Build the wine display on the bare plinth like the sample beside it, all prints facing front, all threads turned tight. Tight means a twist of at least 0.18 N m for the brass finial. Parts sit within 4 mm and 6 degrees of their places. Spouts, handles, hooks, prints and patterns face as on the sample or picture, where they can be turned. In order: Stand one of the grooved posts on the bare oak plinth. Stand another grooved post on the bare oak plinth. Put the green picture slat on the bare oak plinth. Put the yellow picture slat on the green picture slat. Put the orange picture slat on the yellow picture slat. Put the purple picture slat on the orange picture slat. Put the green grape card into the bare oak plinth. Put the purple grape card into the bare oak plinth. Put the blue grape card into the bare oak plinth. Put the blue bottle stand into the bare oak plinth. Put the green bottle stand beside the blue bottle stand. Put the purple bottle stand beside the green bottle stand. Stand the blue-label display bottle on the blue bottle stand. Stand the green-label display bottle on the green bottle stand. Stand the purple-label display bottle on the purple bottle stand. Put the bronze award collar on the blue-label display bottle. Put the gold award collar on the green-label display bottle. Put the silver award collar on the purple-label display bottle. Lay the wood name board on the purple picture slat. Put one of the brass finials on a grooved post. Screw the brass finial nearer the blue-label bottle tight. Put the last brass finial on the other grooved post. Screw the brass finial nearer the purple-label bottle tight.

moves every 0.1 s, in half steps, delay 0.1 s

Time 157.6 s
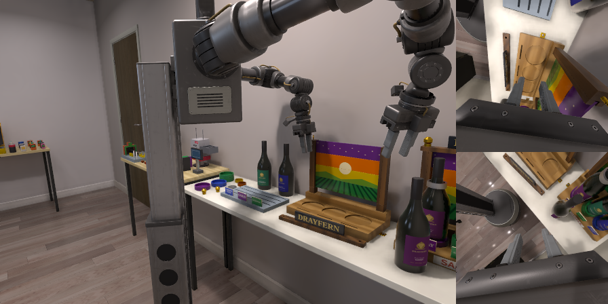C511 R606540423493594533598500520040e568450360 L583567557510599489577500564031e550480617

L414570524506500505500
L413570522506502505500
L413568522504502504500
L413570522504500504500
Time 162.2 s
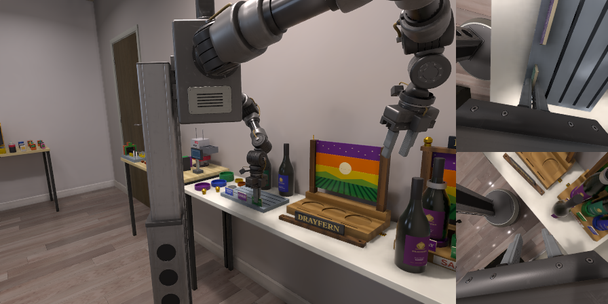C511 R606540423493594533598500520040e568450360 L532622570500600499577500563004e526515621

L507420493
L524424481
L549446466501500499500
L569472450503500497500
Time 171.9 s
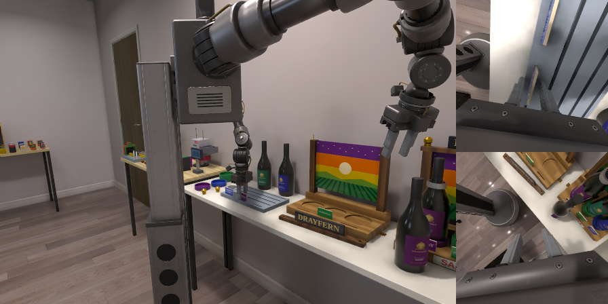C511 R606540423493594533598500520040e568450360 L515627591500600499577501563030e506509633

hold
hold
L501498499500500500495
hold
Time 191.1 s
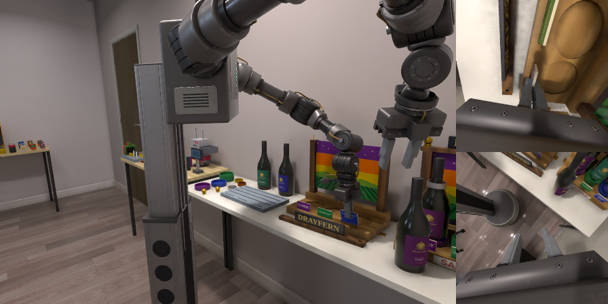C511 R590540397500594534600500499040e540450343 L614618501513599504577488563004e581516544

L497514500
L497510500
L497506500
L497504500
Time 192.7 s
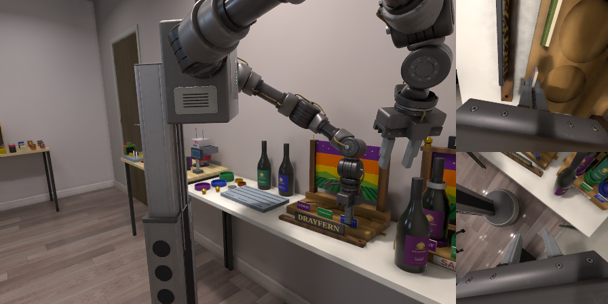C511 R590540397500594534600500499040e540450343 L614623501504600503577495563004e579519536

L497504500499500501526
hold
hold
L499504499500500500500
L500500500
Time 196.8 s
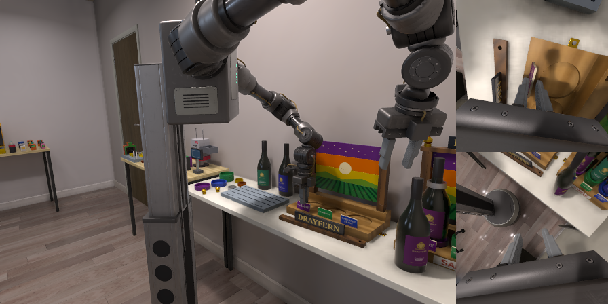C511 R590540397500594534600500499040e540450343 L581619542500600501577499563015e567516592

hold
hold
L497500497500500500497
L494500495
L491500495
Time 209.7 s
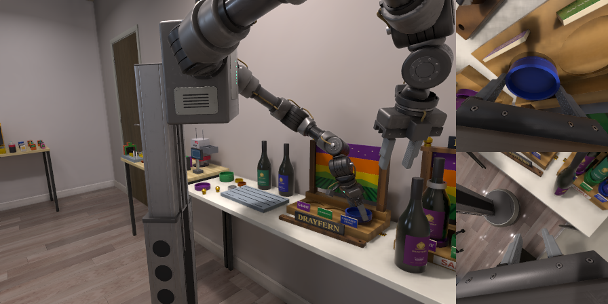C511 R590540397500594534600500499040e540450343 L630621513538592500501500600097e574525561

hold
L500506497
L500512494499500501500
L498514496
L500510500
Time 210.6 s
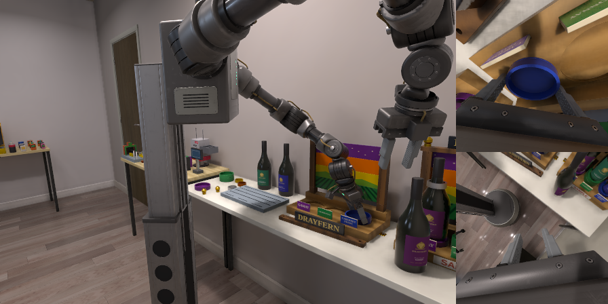C511 R590540397500594534600500499040e540450343 L629624512537593500501500600097e573527559

L500506500500500506500
L501506499500502506500
L501502501
hold
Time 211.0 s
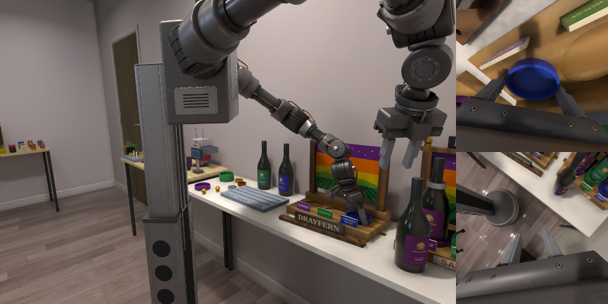C511 R590540396500594534600500499040e540450343 L629625512534594500501500600097e573527557

hold
hold
L500502500500498500513
hold
L500500500500500500500
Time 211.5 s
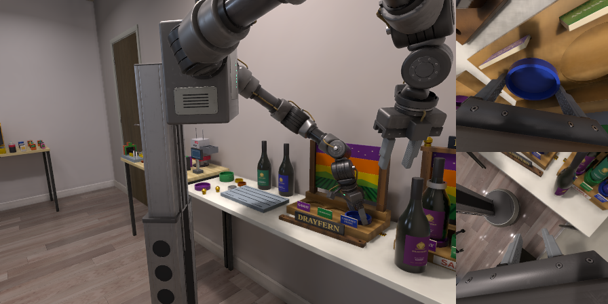C511 R590540397500594534600500499040e540450343 L629625512534594500500500600110e573527556

hold
hold
L500500500
L500490500
L500470500
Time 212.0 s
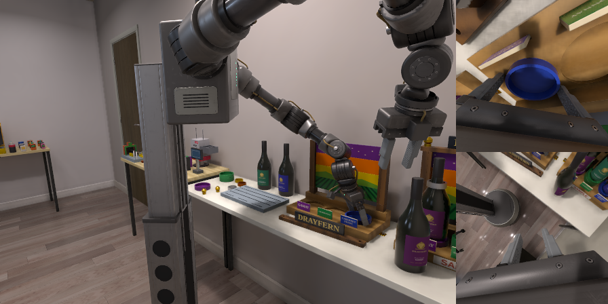C511 R590540397500594534600500499040e540450343 L629624512534594500501500600110e574526557

L492456512500498500500e509478534
L475454529500494500500
L456464552500490500500
L437482572500488500500
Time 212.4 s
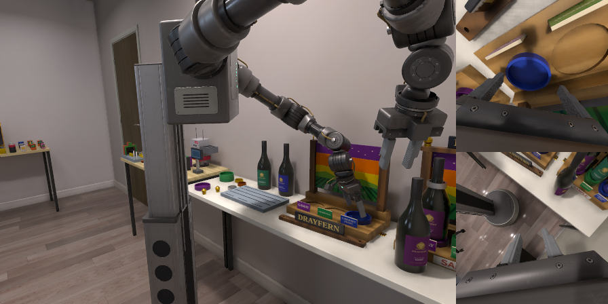C511 R590540396500594534600500499040e540450343 L625616518534594501497500600110e574523568

L426494587500484500500
L423498590500484500500e457496595
L425498588500484500500
L423498587499484501500
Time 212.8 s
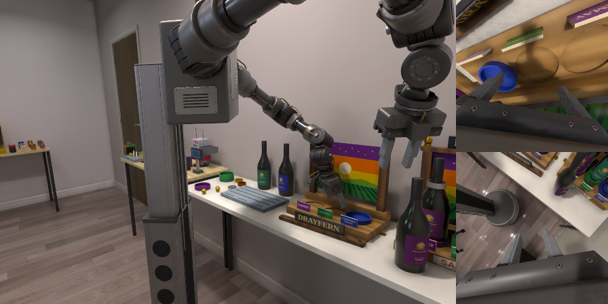C511 R590540397500594534600500499040e540450343 L609615536534594505486500599110e565522588

L431498578499484501500
L448498561500488500500
L467500538
L485500516500498500500
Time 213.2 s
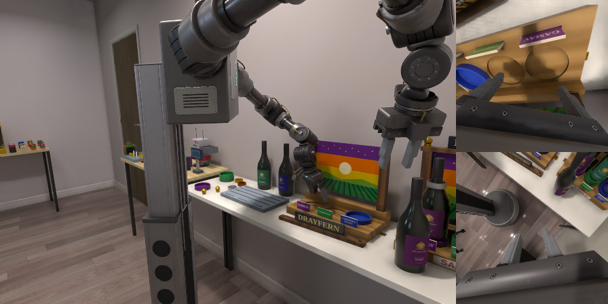C511 R590540397500594534600500499040e540450343 L598614549534594507478501597110e556521600

hold
hold
hold
B500500504
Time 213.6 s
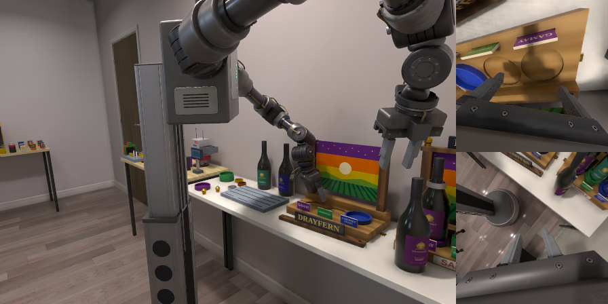C511 R590540397500594534600500499040e540450343 L598614550533594507477501597110e556521601

B500500515
B500500531
R502500504 L499500504 B500500547
B500500559
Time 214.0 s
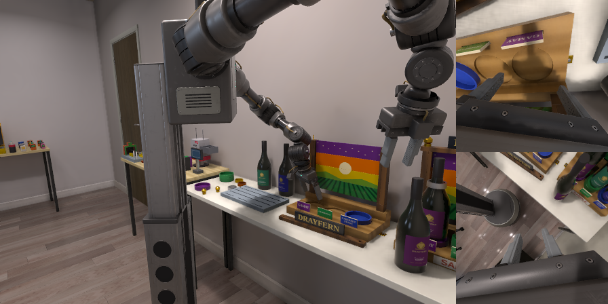C511 R597540406498594534600500507040e551450349 L592614559533594510470500595110e546521607

R502498507 L499502504500498500500 B500500568
B500500572
L499500501 B500500570
B500500566
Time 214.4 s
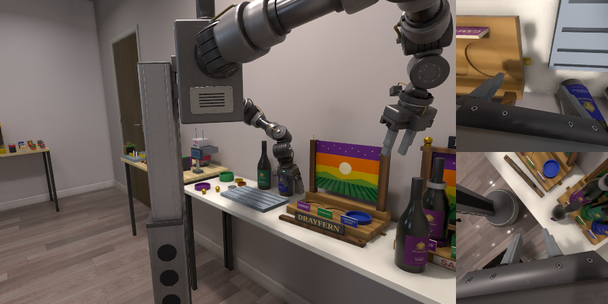C511 R610540434491594533596500527040e577450368 L573614583530594517450500587110e519521619

B500500556
L500498497 B500500543
R500500497 B500500527
L503498497 B500500513
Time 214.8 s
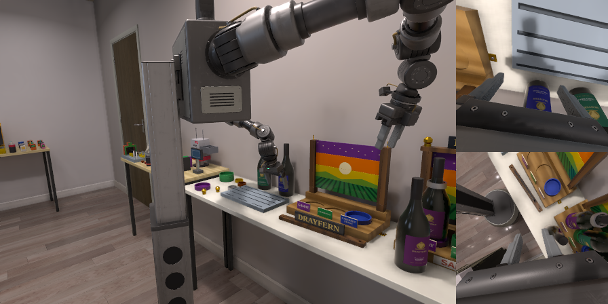C511 R615540453486594531592500540040e592450383 L559614595527594520439501579110e500521624

R500502492 L504498496500502500500
hold
R500500497
hold
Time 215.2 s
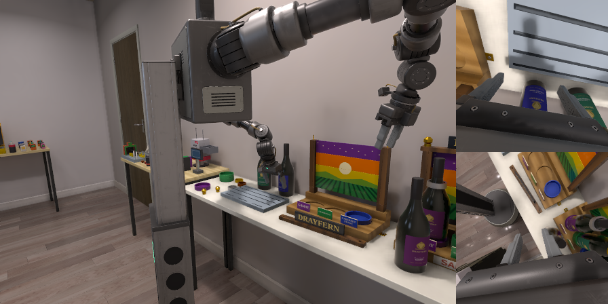C511 R615540452486594531591500540040e592450383 L559614595527594520439500579110e500521624

hold
hold
hold
hold
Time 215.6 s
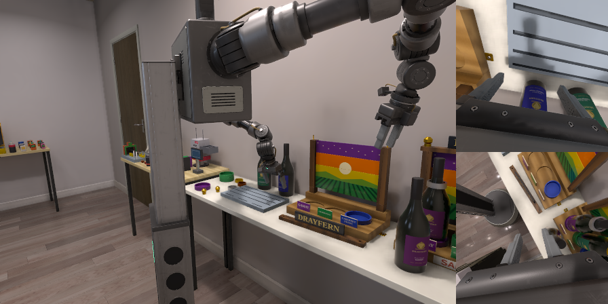C511 R615540453486594531591500540040e592450383 L559614595527594520439501579110e500521624

L482498513500498500500
L463498531500494500500
L438498554500490500500
L423496567500486500500
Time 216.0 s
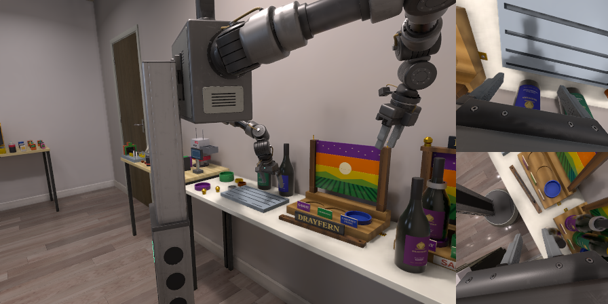C511 R615540453486594531591500540040e592450383 L550614603526594522435500576110e493519628

L412496576500486500500
L413496575500486500500e422456536
L412496576500486500500e423452532
L414496573500486500500e427454525
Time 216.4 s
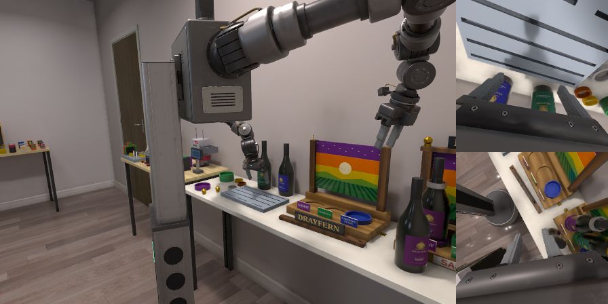C511 R615540453486594531591500540040e592450383 L532613619523594524428500569110e476510636

L416496577500484500500e428454520
L420496579500484500500e438456516
L426496584500486500500e444456513
L436496588500486500500e455460510
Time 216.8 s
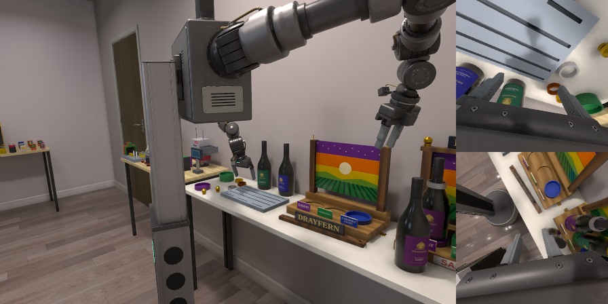C511 R615540453486594531591500540040e592450383 L516612636521594527421500561110e463501639

L443496595501486499500e466466507
L452496600501486499500
L458496606500486500500
L465496607500486500500
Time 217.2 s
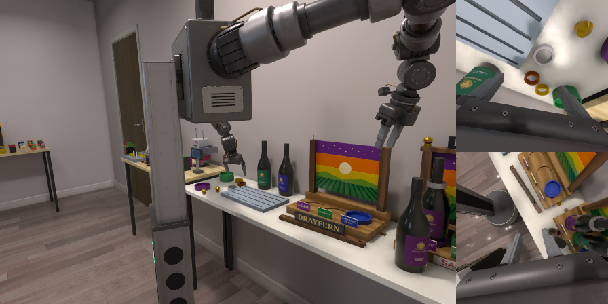C511 R615540453486594531591500540040e592450383 L507612654519594529415501553110e457495641

L466496608501484501500
L466496608501484501500
L465496607500486500500
L465496607500486500500
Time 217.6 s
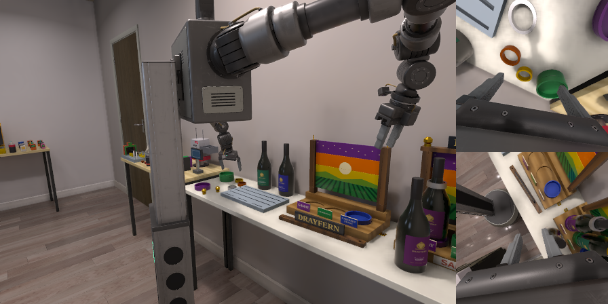C511 R615540453486594531591500540040e592450383 L499611680515594531410500543110e456494641

L466498606500486500500
L470504596501486501500
L479518566
L491530530501496501500
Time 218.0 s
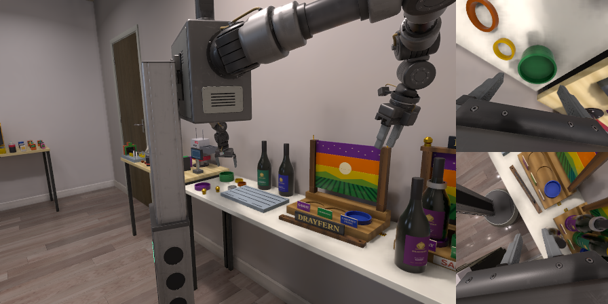C511 R615540453486594531591500540040e592450383 L494612696512594532407500536110e461500640

L497522509
L499508501
L499500499
hold
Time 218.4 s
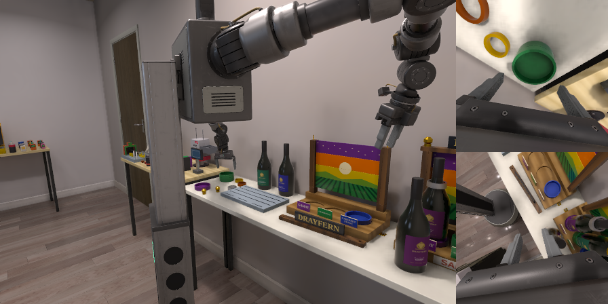C511 R615540453486594531591500540040e592450383 L494615697512594532407499536110e463503639

hold
hold
hold
L500508500
L500518500499500499500
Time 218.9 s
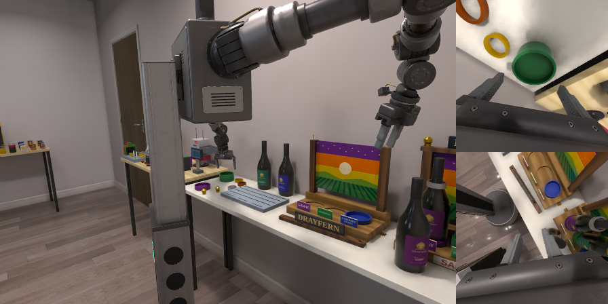C511 R615540453486594531591500540040e592450383 L494616697512594532407499535110e463504638

L501532499
L500542500
L501548499501500499500
L500544500
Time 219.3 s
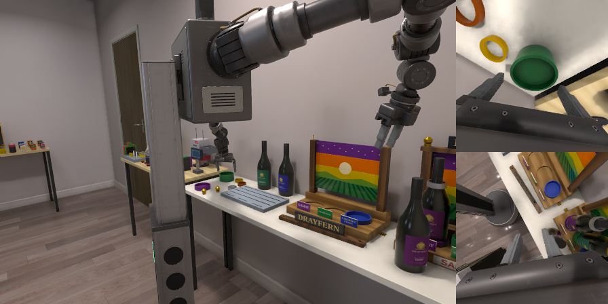C511 R615540453486594531591500540040e592450383 L494624697512594532407500535110e468512635

L500532500
L499522499
hold
L500504500
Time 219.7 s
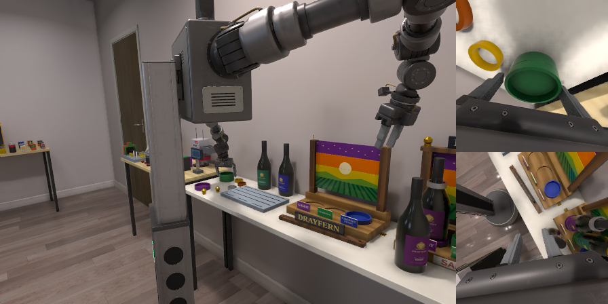C511 R615540453486594531591500540040e592450383 L494629697513594532407501536110e472519631

hold
L500500500
L500498500500500500495
hold
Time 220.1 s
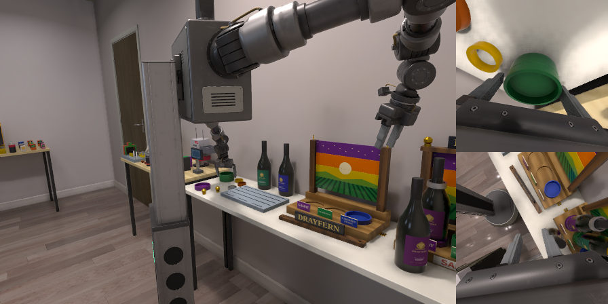C511 R615540453486594531591500540040e592450383 L494629697513594532407501536110e472519631

hold
L500500500500500500495
hold
L500500500500500500495
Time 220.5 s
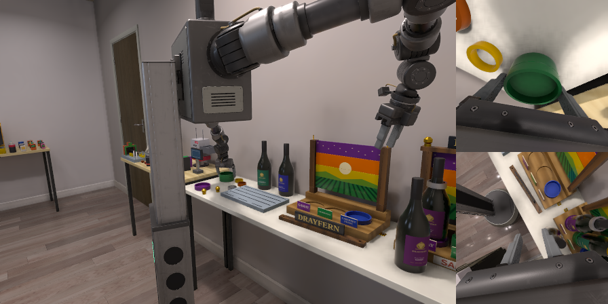C511 R615540453486594531591500540040e592450383 L494629697513594532407501536101e472519631

hold
L500500500500500500495
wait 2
L500494500
L500472500e481458523
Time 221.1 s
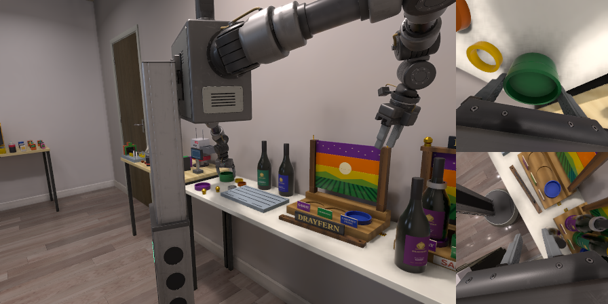C511 R615540453486594531591500540040e592450383 L494628697513594532407500536098e472519631

L500446494
L508440469500504500500
L518450437500510500500
L530470410500516500500
